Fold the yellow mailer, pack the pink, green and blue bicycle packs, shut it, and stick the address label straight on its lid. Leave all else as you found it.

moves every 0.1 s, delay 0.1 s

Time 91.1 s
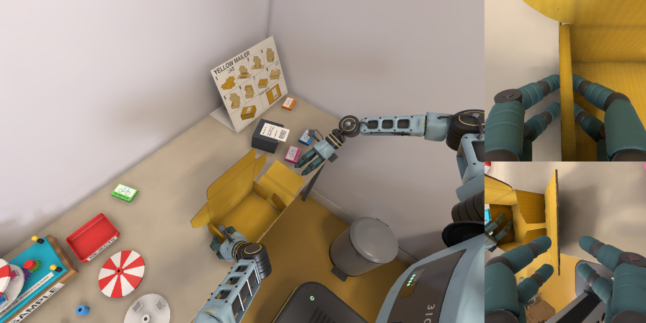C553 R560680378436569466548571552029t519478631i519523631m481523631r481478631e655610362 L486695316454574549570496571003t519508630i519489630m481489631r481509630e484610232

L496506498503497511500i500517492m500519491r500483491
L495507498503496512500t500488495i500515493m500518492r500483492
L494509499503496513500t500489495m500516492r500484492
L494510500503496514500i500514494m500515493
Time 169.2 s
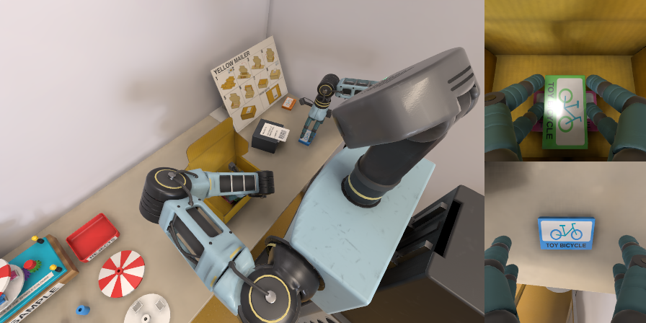C553 R581685437500600499554501584112t519433631i519566631m481566631r481434631e642611393 L492692365454579541566500575044t518530631i519470631m481469631r481531631e461609309

R498515500503501505500t499512500i500488500m500488500r500512500 Lt500513500i500487500m500512497r500488497
R497529502507501508500t500512500 Lt500515500i500485500m500507498r500493498
R497536501507501507500t500510499i500489499m500489499r500510499e500504499 Lm500505499r500495499
R499533500t500510499i500490499m500490499r500510499 Lm500503500r500497500
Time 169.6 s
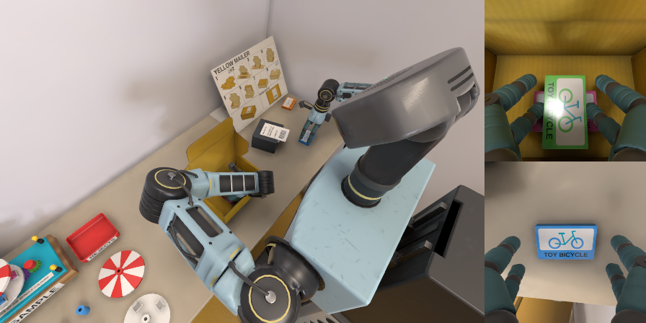C553 R580689437495600502555501584099t518443632i519558632m481558632r481442632e642611393 L492692365454579541566500575063t518540631i519461631m481469631r481531631e461609309

R499522499502500502500t500501500i500498500m500498500r500502500 Lm500501500r500499500
Rt500506501i500491501m500491501r500509501 L499498498m500498500r500502500
Rt500501500i500498500m500498500r500502500 L495487496496499495500m500496500r500504500
Rt500506500i500492500m500492500r500508500 L491474491491499489500m500494500r500506500
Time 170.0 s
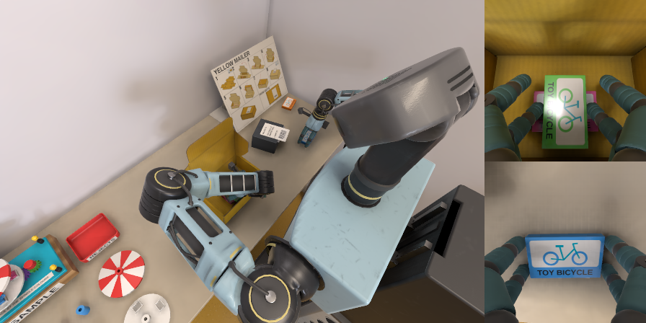C553 R580699438492599506555500584083t518450632i519549632m481549632r481450632e641612394 L492691365454579540566500575074t518545631i519455631m481467631r481534631e461609309

Rt500509500i500487500m500487500r500513500 L487462483490497487500m500491500r500509500
Rt500511500i500483500m500483500r500516500 L485458474492495489500m500491500r500509500
L481463466494492492500
L477473460495489494500m500496500r500504500
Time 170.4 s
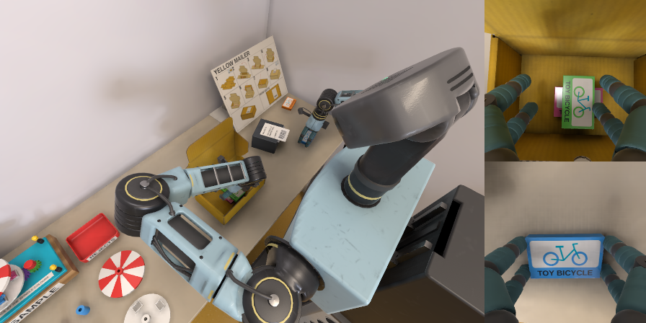C553 R580699438492599506555500584079t518452631i519548631m481548631r481452631e641612394 L488679359464588530563499577074t518545631i519455631m481458631r481542631e454601300

Rt500509500i500486500m500486500 L471484455496487494500
R500497499t500508501i500487501m500487501r500512501 L467491451496487494500
R501488499t500507501i500488501m500488501r500511501 L464492450498489491500
R501477497i500489501m500489501 L464490452500493488500
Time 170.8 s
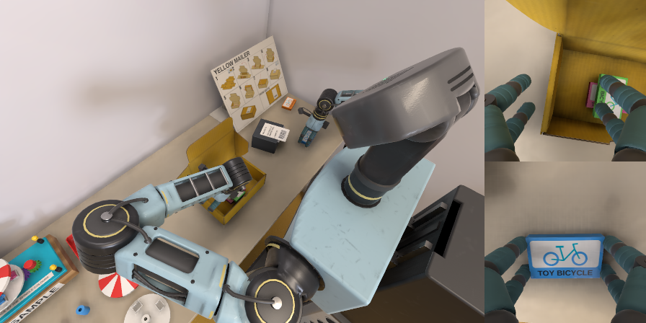C553 R580698438492599506555500584079t518452631i519548631m481548631r481452631e641612394 L478674344468592521552498586074t518545631i519455631m481455631r481545631e446597283

R499470494499501499500t500508500i500487500m500487500r500513500 L467486461504500486500
R495467489498502498500t500509500i500485500m500485500r500514500 L472483471507505485500
R488465483497503495500r500515500 L477482480509509485500
R482463478495504493500t500509500 L480482485510511484500
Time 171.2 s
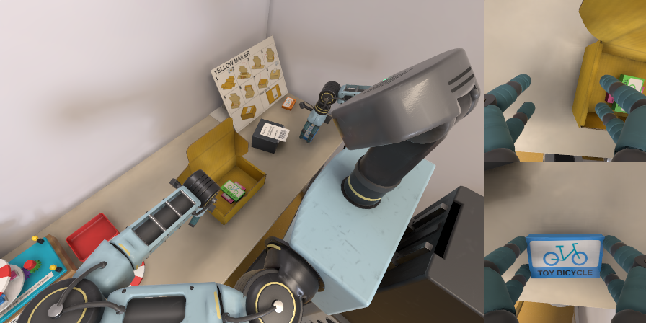C553 R579688435493600505556500583079t518453631i519548632m481548632r481452631e643612391 L467669331484595526551486585074t518545631i519455631m481455631r481545631e443597254

R478462474494504491500 L481482486511511484500
R478463473494504491500 L480482487511511485500
R485474480496503494500 L480482487511511485500
R492486489 L482483487510511486500
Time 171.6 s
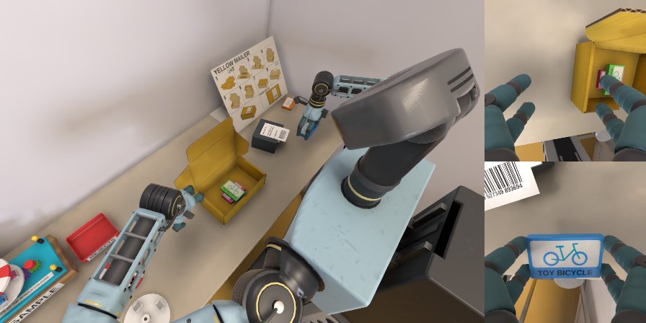C553 R572675427503600499560499580079t518453631i519548632m481548632r481453631e640610395 L460662327507592538557465575074t518545631i519455631m481455631r481545631e448601232

R498496496499501499500 L488488491508508490500
hold
L499498499
hold
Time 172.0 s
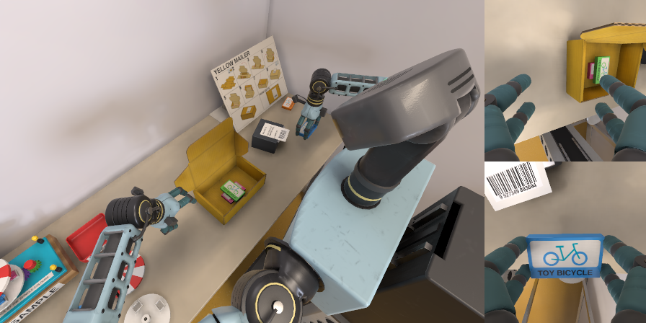C553 R571673425504600497561499579079t518453631i519548632m481548632r481453631e638610397 L456659325520587544558453566074t518545631i519455631m481455631r481545631e453604224

hold
R485499482499501499500i500486500m500486500r500513500 L499494501498495494500t500494500i500506500m500506500r500494500
R469499464499502499500 L498488503497490488500t500488500i500512500m500512500r500488500
R457499451498502499500 L497483505496487484500t500488500i500512500r500488500
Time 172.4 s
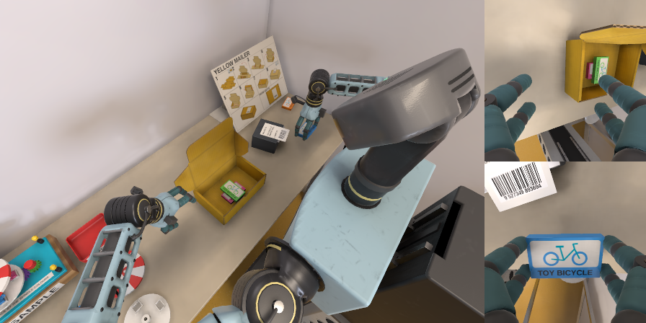C553 R568673423505600497561500579079t518453631i519548632m481548632r481453631e638610398 L456658325522587544554452568068t518542631i519457631m481458631r481542631e452604225

R455499448498503499500 L496482505495486483500t500488500i500512500m500512500r500488500
R455498447498503499500 L496482505495486482500t500488500i500512500m500512500r500488500
R456498446498503499500e449489529 L497482505495485482500t500498500i500502500m500502500r500498500e497499506
R455498446498502499500 L497482505495485482500t500495499i500508499m500508499r500492499e496493509
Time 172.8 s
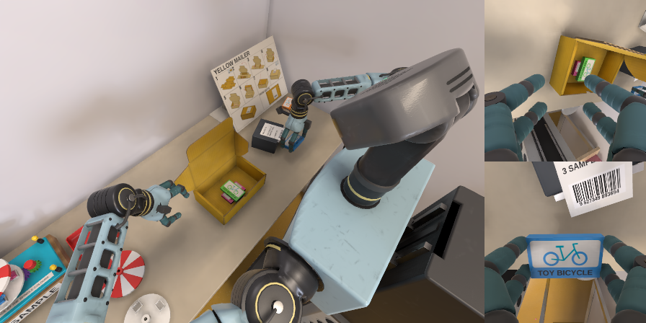C553 R552673405507600495564500577079t518453631i519548632m481548632r481453631e626608407 L455651327533584543531447579039t518527631i519472631m481472631r481528631e451602228

R455499448499502499500 L497482505495486482500t500496500i500505500m500505500r500495500
R454499448500502500500 L496482506495486483500
R453499449500501502500 L497483506496486483500t500498499i500503499m500504499r500496499
R452499450501501504500 L498484507496485482500t500494498i500509497m500510497r500490497
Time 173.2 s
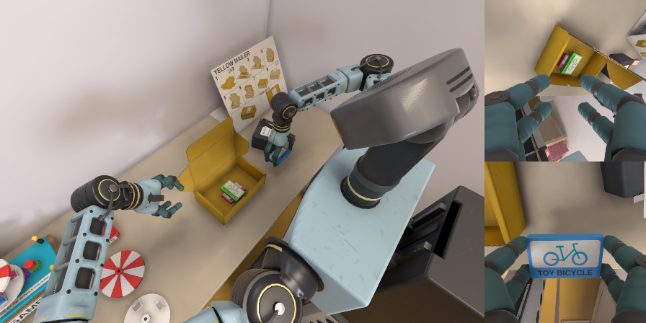C553 R538673390508600495565499576079t518453631i519548632m481548632r481453631e604603417 L454646329542580544509448585031t518523631i519476631m481476631r481524631e450600230

R450500452502500505500 L499485509496485482500t501500500i500501500m500501500r500499500
R447502456504500507500e428496492 L500485511495485482500t500501501m500498501r500502501
R443503461505500508500e430496486 L500486513495486483500
R443507466506500509500 L500487515495486483500i500498501
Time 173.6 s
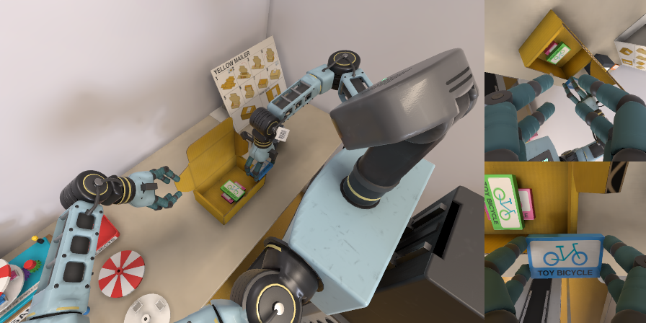C553 R517673373503600499566499575079t518453631i519548632m481548632r481453631e579602418 L453640333551572548479456587027t519522631i519479630m481479631r481521631e448599233

R445511470506500509500 L501489516496486482500
R455518477505500508500 L502489518496485482500
R466523484504500506500 L502489519495485482500
R480528492 L503489520495485483500
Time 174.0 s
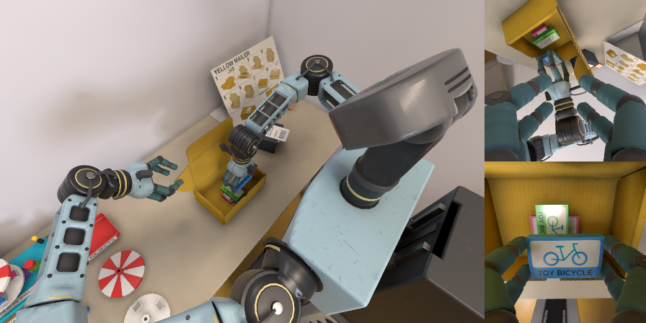C553 R499678363495600506566499575079t518453631i519548632m481548632r481453631e558603411 L453636339556563553456468584029t518522631i519478631m481478631r481522631e447599236

R491530498501500503500 L503490520495486483500
R498528500 L503490519496486483500
R500523501 L503490519496486482500e497497510
R501514500 L502489519496485482500
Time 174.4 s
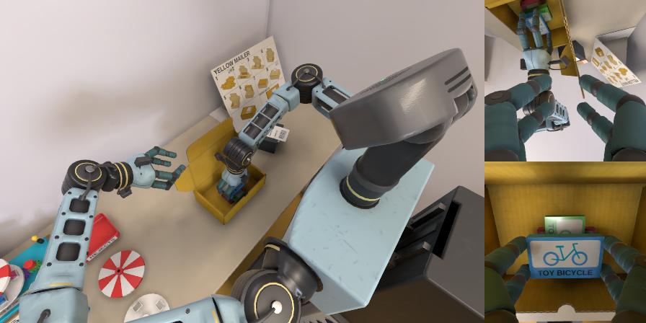C553 R495688362493599507566499575079t518453631i519548632m481548632r481453631e552608408 L454632346559555559437485576029t518522631i519478631m481478631r481522631e446599240

L502490518496486483500
L502493512497490489500
L502496506
hold
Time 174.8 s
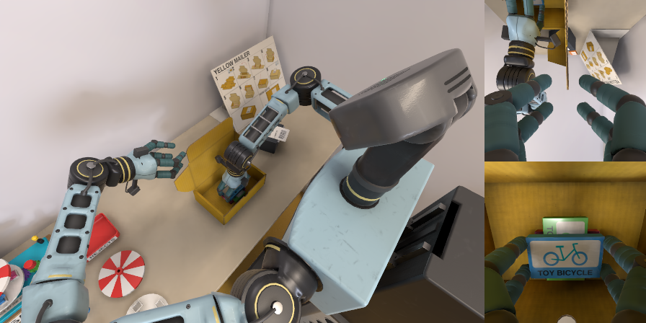C553 R495691362492599507566500575079t518453631i519548632m481548632r481453631e552610407 L454629352559547566425501566029t518522631i519478631m481478631r481522631e445598242

hold
L502499500500500500500
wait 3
R502500501
hold
hold
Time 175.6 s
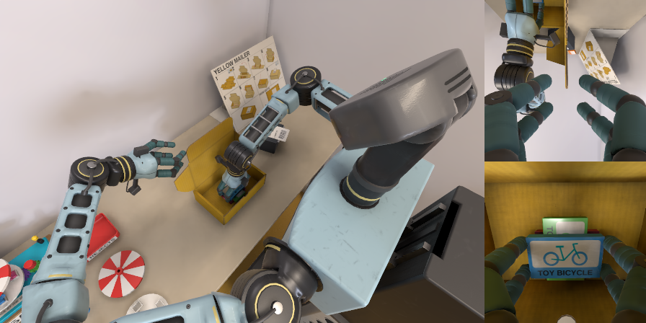C553 R495691362492599507566500575079t518453631i519548632m481548632r481453631e552610407 L455629352559547566425502566029t518522631i519478631m481478631r481522631e445598242

hold
Rt500506500i500490500m500490500r500510500 L504502503
R501499500t500502500i500497500m500497500r500503500 L507504506
Rt500499500i500501500m500501500r500499500 L510506509
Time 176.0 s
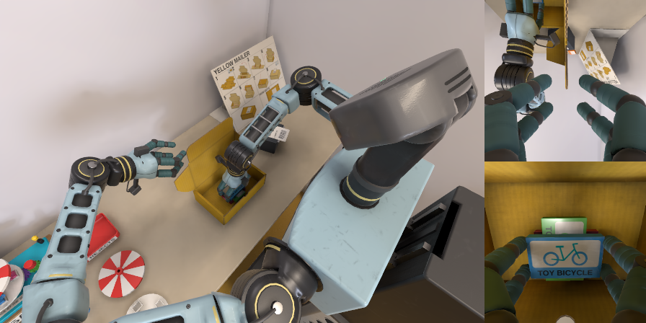C553 R495691362492599507566500575079t518452631i519548631m481548631r481452631e552610408 L455629352559547566425502566029t518522631i519478631m481478631r481522631e445598243

Rt500497500i500503500m500503500r500497500 L510506510
Rt500495500i500505500m500505500r500495500 L511506510
Rt500482500i500517500m500517500r500483500 L510506509
Rt500486501i500515500m500515500 L510506509
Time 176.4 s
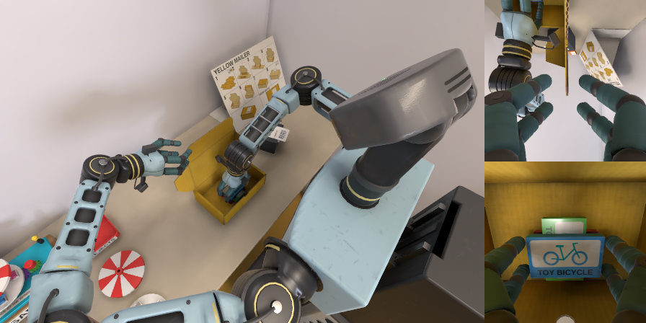C553 R495691363492599507566500575089t518448631i519552631m481552631r481448631e552610408 L458632356559547566425502566029t518522631i519478631m481478631r481522631e444598245

R501500500501500501500t500490499 L510506509
R498500503505500506500 L510506510
R495501506509500511500t500499500r500499500 L510506509
R493503507512500515500 L510506509
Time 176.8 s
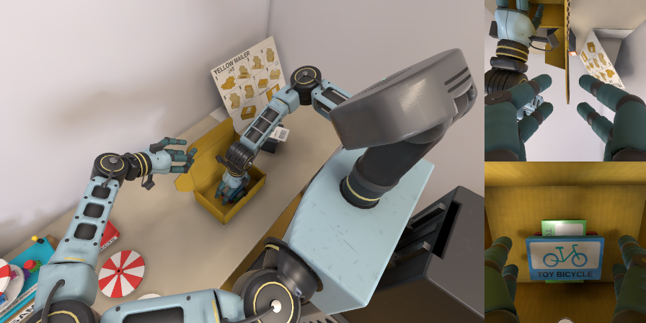C553 R495691363490599509566499575112t518434631i519566631m481566631r481434631e552610408 L461634358559547566425502566029t518522631i519478631m481478631r481522631e444598248

R493506506513500516500 L511506509
R495510504511500513500 L510506509
R498514502508500509500e493505495 L510506509
R500517501505500506500
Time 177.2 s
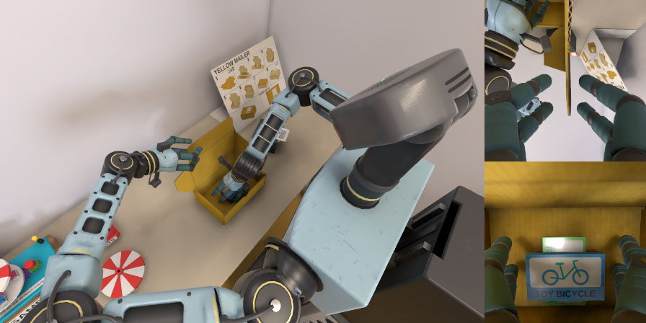C553 R491693366473593524566500575112t518434631i519566631m481566631r481434631e550610407 L464636362559547566425502566029t518522631i519478631m481478631r481522631e443599250

R501516500503500504500
R502511499
R502506499 L502499500
Rm500499500
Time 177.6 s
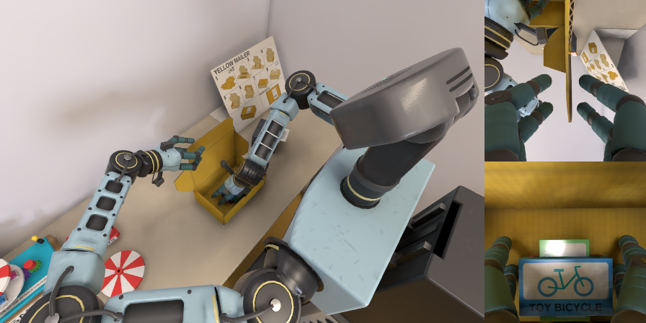C553 R491697366468591528566500575112t518434631i519566631m481567631r481433631e549612405 L465637363559547566425502566029t518522631i519478631m481478631r481522631e443599252

R502505500500500500500
Rr500501500
hold
Rm500498501
Rr500501500
hold
Rm500497501 L502499501
hold
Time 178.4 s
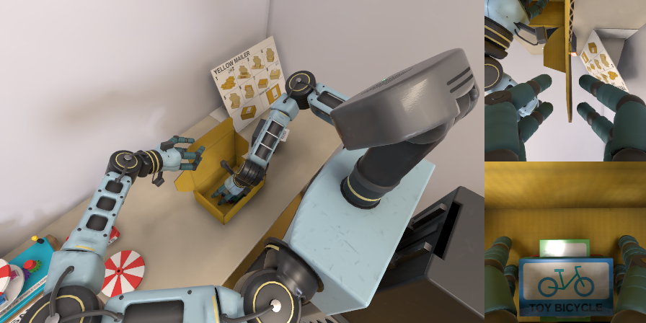C553 R491697366468591528566500575112t518434631i519566631m481567630r481434631e549612405 L466637363559547566425502566029t518522631i519478631m481478631r481522631e443599252

hold
Rr500502501
Rm500496502
hold
L500500501502501502500t500489500i500511500m500511500r500489500
L500500501505503506500t500494498i500509497m500509497r500491497
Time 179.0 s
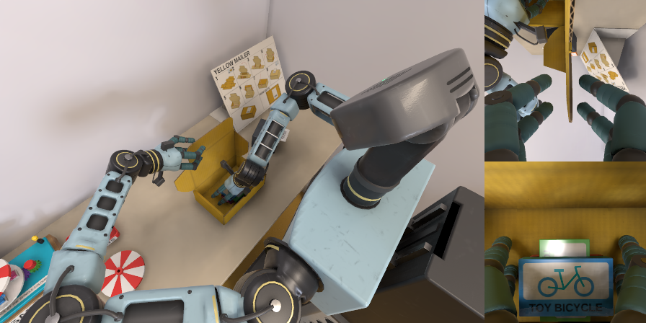C553 R491697366468591528566500575112t518434631i519566631m481567631r481433631e549612405 L466637363559547566425501566028t518522631i519478631m481478631r481522631e443599252

L500501500510505513500t500497500i500504500m500504500r500496500
Rm500495502 L503501498516506520500t500496500i500504500m500504500r500496500
Rr500503502 L505501496520506524500t500497501i500502501
L508502494522505526500t500496500i500503500
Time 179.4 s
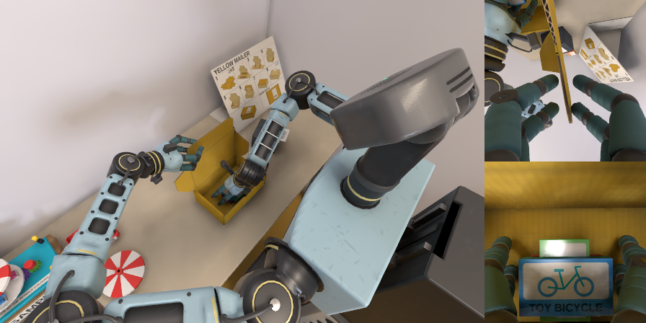C553 R491697366468591528566500575112t518434631i519566631m481567631r481433631e549612405 L466637363555547569430480569013t518514631i519486631m481486631r481514631e443600251

L509503493522503527500t500494497i500511496m500511496r500489496
Rm500495502 L510504492522502528500t500487494i500522490m500520490r500478489
L510505493523501528500t500487493i500525487m500521488r500474486e507506476
Rm500494502 L509507493523500528500t500493497i500521490m500511494r500478489e507510479
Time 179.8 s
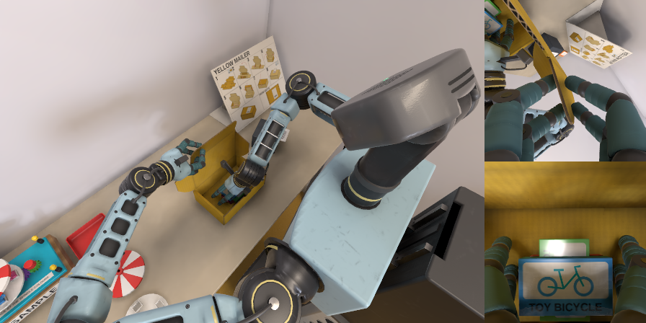C553 R491697366468591528566500575112t518434631i519566631m481567631r481433631e549612405 L468638361543542580445442561001t518504627i519487631m481499626r481514631e444603243

L508508493524500528500t500501501i500515493m500503499r500483493e507515480
Re500504499 L508509493523500528500t500506503i500508497m500497502r500490497e508522482
Rr500504501 L508510494523501527500t500505502r500490496e508528484
L507510496521501526500m500497501r500490496e510538486
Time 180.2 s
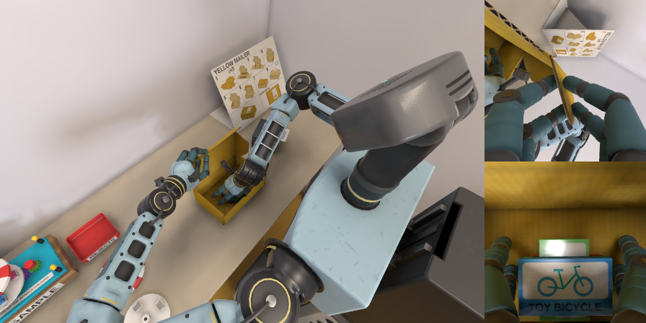C553 R491697366468591528566500575112t518434631i519566631m481567631r481433631e549613405 L471641359531530590469413539003t518506628i519487631m481498627r481514631e447607235

Rm500494503 L506511497520500525500t500504502i500502500m500491504r500497499e513546487
Rr500504501 L505511498520500524500r500496500e517551488
R502505500m500493503 L504512499519500523500t500503502e523557489
L503512500520500523500t500501501i500504500r500493499e532565491
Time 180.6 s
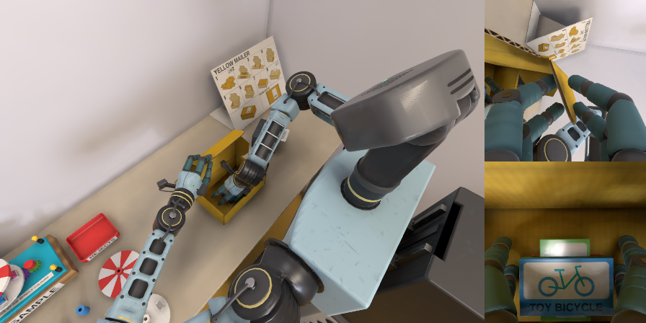C553 R491697366468591528566500575112t518434631i519566631m481567631r481434631e549613405 L473644357526515595497401516009t518511630i519486631m481490630r481517632e451621230

Rm500492503 L502514500522499525500r500490498e543572494
L500514500523499526500i500505500r500489497e553574498
Rr500504502 L499516500524498527500i500505499r500488496e559571506
Rm500491503 L497516501524498527500i500506498r500488496e560563514
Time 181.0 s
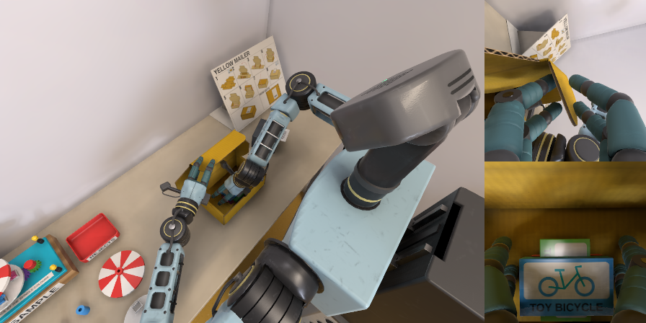C553 R491697366468591528566500575112t518434631i519566631m481567631r481434631e549613405 L474647357525499597522403493010t518511631i519486632m481489631r481517633e463643228

L497516502524498527500r500487496e556553522
L497513502519499522500i500507497r500487495e541537522
Lr500486495e523520515
Rm500491502 L499501500500500499500
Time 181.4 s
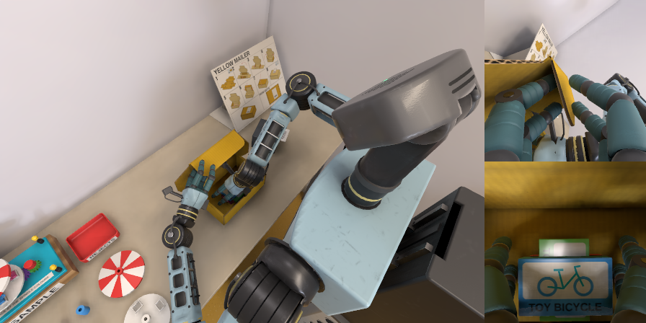C553 R491697366468591528566500575112t518434631i519566631m481566631r481433631e549613405 L473652357527478594551421467008t518511631i519487632m481489631r481514632e482662233

L501495499489500485500i500507498r500487495
L502491498482500476500i500507497r500488495
Rr500506503 L502488498479501471500
L502488498478501470500i500507497
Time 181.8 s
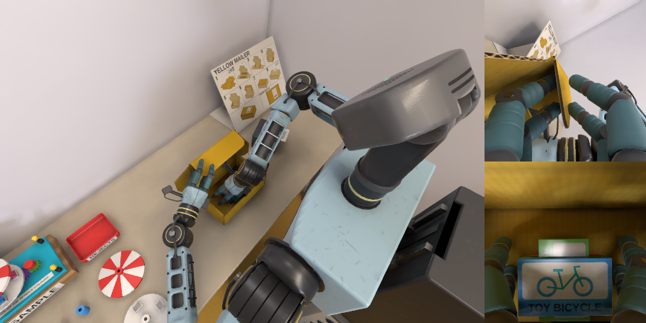C553 R491697366468591528566500575112t518434631i519566631m481566630r481433631e549613405 L473651358525484596541412475008t518511631i519487632m481489631r481510631e479660231

Rr500507503 L502488498478501469500r500492496
Rm500491504r500507502 L502488499478500470500
L500488500478500470500r500494497
Rr500507502 L499488500479499471500r500496498
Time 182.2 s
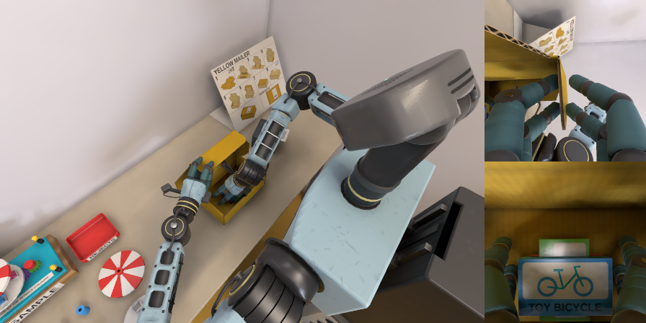C553 R491697366468591528566500575112t518434631i519566631m481567630r481433631e549613406 L474647357524504597501400504007t518511631i519489631m481489631r481507629e461641228

L497489501479499471500i500506498r500497499
L497490500483499476500r500498499
Rm500490504 L497494500489499486500r500499499
Rm500489504 L499497499r500501500
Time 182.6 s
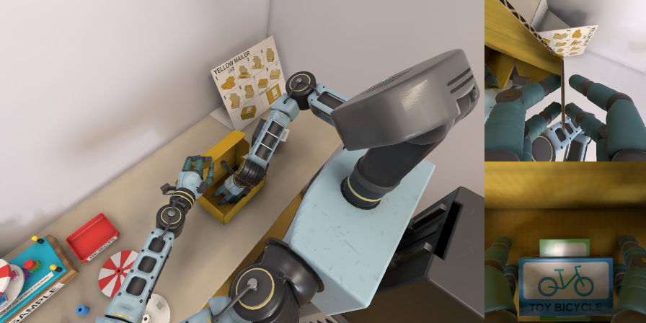C553 R491697366468591528566500575112t518434631i519566631m481567631r481433631e549613405 L473643358526518595469408526006t518511631i519489631m481489631r481507629e450620231

hold
Li500504499r500501501
Lr500501501
Rr500507503 Li500503499
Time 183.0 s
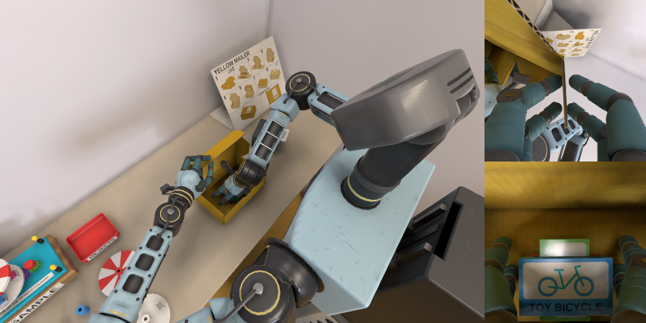C553 R491697366468591528566500575112t518434631i519566631m481567631r481433631e549613405 L473643357526520594467410528005t518511631i519490631m481489631r481509630e449616231

Lr500501500
Rr500508503 Li500502499
L501499499499500498500t500512500i500489499m500488500r500514500
Rm500488504 L501498497496500495500t500513500i500485499m500487500r500517500
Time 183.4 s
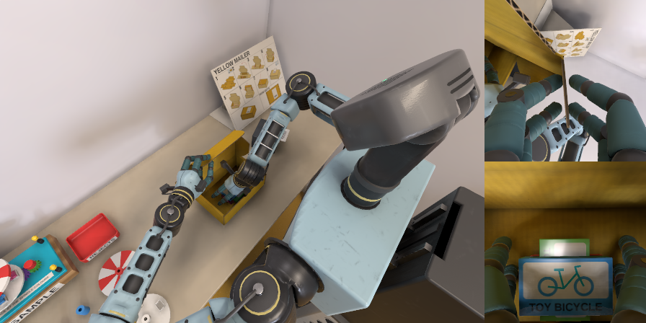C553 R491697366468591528566500575112t518434631i519566631m481567631r481433631e549613405 L473643357526520594467410528006t518512631i519490631m481488631r481511631e449616231

L500496494495500494500i500486500r500513500
Rm500488504 L499495489496500495500i500492501r500505500
Rm500488503 L496494482497501498500i500497501
L493493473r500499500
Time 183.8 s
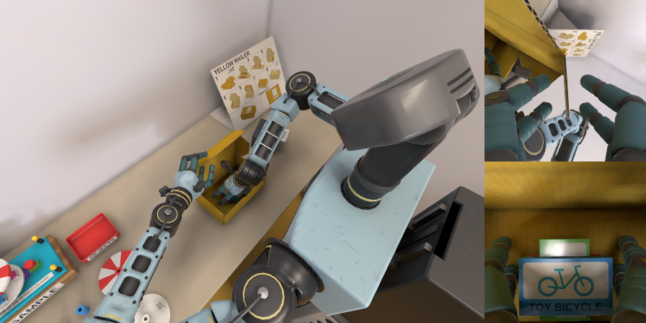C553 R491697366468591528566500575112t518434631i519566631m481567631r481433631e549613405 L472642355527523593462413533032t518524631i519476631m481476631r481525631e450612230

L486494471499505504500
L478497474499511509500
Rm500488504 L470501482498517515500
Rr500509503 L466504489498521519500
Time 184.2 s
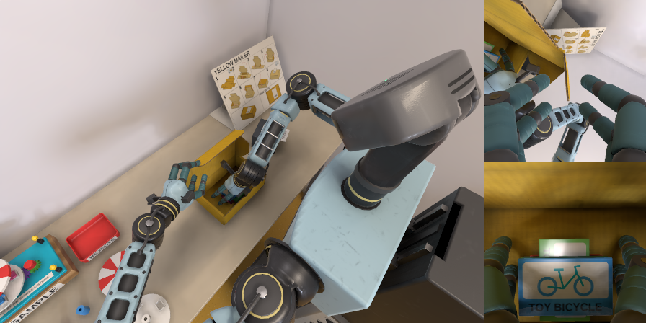C553 R491697366468591528566500575112t518434631i519566631m481567630r481433631e549613405 L466640345533526591470412537033t518524631i519476631m481476631r481524631e455611221

Rm500487504 L465506494497523521500
Rr500509502 L465507496497524521500
L466507497497524521500
L466508497497524521500
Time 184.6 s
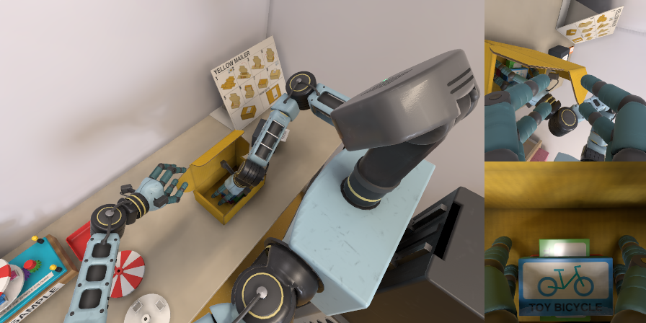C553 R491697366468591528566500575112t518434631i519566631m481567630r481433631e549613405 L456642343547537580499409542033t518524631i519476631m481476631r481524631e452611226

Rr500509503 L468515500497521519500
Rm500487505 L472526505496517514500
Rm500486505 L478537510496512509500e487505537
Rr500510504 L482547514495507505500e489511539
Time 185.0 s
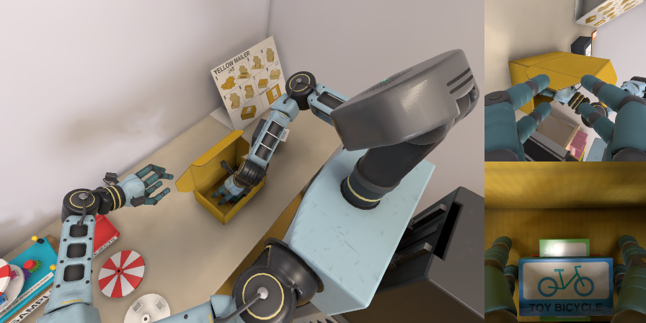C553 R491697366468591528566500575112t518434631i519566631m481567631r481433630e549613405 L443649343557552564532414541033t518524631i519476631m481476631r481524631e446612238

L488548515495504503500e492514536
L496545516496502501500e495515531
L506538516497501501500
L515531517
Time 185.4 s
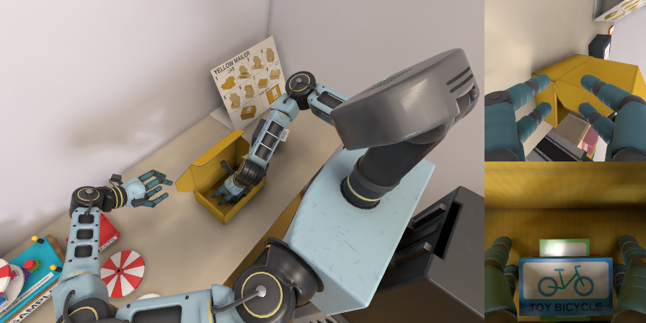C553 R491697366468591528566500575112t518434631i519566631m481567631r481433631e549613405 L439665348560556557537417542033t518524631i519476631m481476631r481524631e443616250

L523521509498499503500
Rr500510504 L530510493497498505500
L535501483496494509500
L539497481497491513500
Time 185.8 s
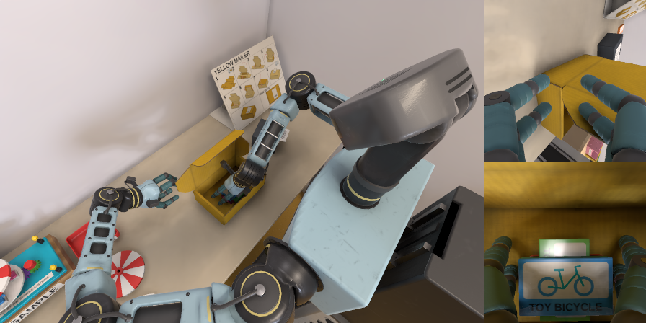C553 R491697366469591528566500575112t518434631i519566631m481566631r481433631e549613405 L447672349557560556540420545033t518524631i519476631m481476631r481524631e443618252

L542496488498489514500
Rm500485505 L546497495500489514500
L547499500502489511500r500505502
Rm500485504r500510503 L545502502504491509500r500506502
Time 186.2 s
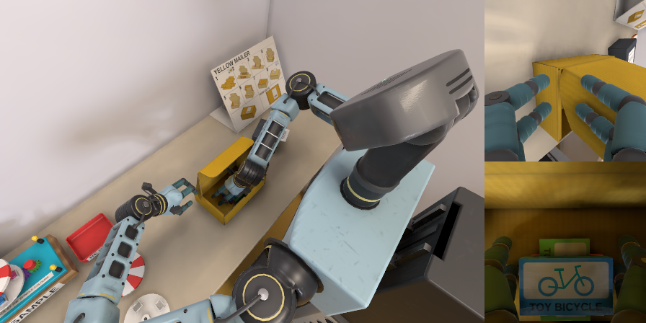C553 R491697366468591528566500575112t518434631i519566631m481567631r481434631e549613406 L458672345540569561545428552033t518524631i519476631m481476631r481520630e446613239

L538505507505491507500r500507502
L531506516506492507500r500506501
L522505526506492507500r500501500
Rr500510503 L511504533506491507500t500505501r500499499
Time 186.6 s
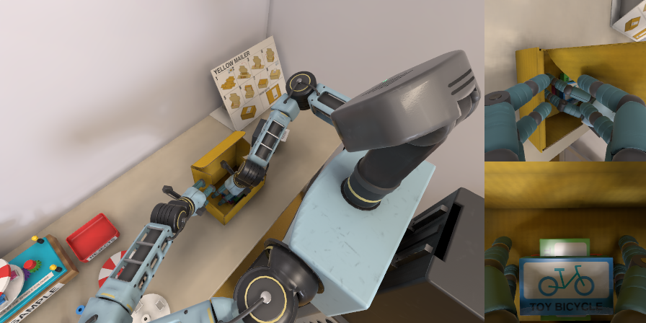C553 R491697366468591528566500575112t518434631i519566631m481566631r481434631e549613405 L472674347523568569547430554029t519521630i519476631m481476631r481526632e446612237

L501502533506492506500t500505501e493512527
L493501527505494504500t500505502r500498500
L491500518r500499500
L493500510501498501500t500503501
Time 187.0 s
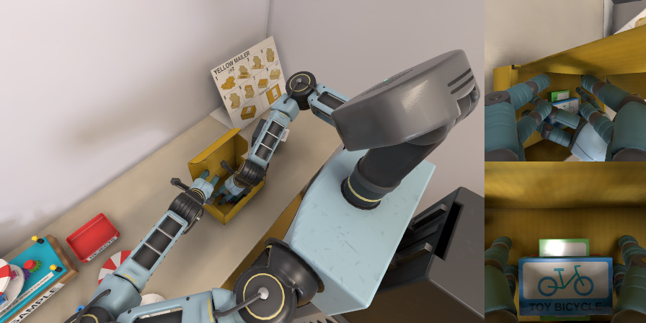C553 R491697366469591528566500575112t518434631i519566631m481565631r481433631e549613405 L473674358514565575546429553033t518525631i519476631m481476631r481525631e444616246

R502502500m500487504 L500500497499500500500
R503495499499500499500r500511504 L508499482498503498500t500500499
R504488498498500498500 L511498468495507496500t500498499
R504483497498500498500 L508495461494509494500t500497499
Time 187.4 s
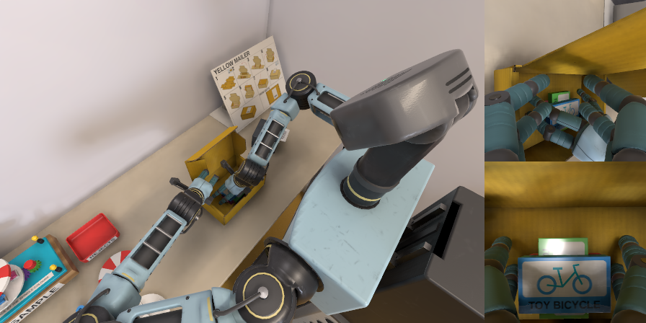C553 R492696366469591527566499575112t518434631i519566631m481559633r481439633e549613405 L473674356515565574547429553036t518527632i519475631m481476631r481524631e444615246

R504480497498501498500m500504499r500497499 L502493459491510493500t500497500
R504479497498500497500m500510497r500492497 L498491461487510495500
R504479498497500497500m500511497r500491497 L496490463484511497500
R504480498497500497500 L496490464482511499500
